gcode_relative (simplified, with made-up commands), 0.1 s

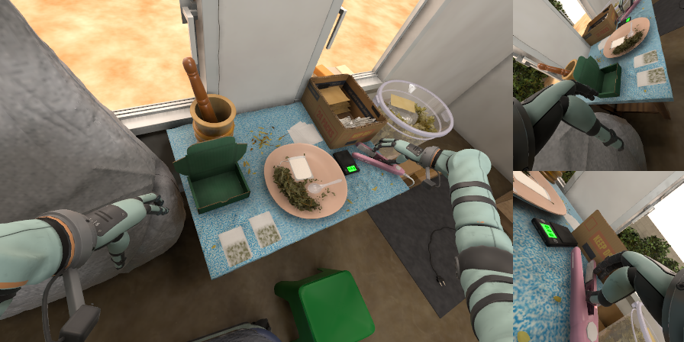R 598 -609 26, 32 9 -94, 85 40 33, 35, tips 13 18 104, 20 66 105, 5 64 105. L 459 77 160, -4 0 -100, -77 64 3, 81, tips 13 10 103, 18 -89 104, 3 -89 105. Base. Head -17 30. Camera 343 -28 533, 45 -26 -85, -25 -96 15

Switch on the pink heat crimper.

T1 G91 G1 X-2.2 Y-0.7 Z7.6 A0.7 B0.6 C-3.0 S44.0
T1 M100 (thumb) 0.4 -2.8 0.0
T1 M100 (index) 0.0 2.8 -0.3
T1 M100 (middle) 0.0 2.8 0.0
T2 G91 G1 X-0.3 Y0.1 Z0.2
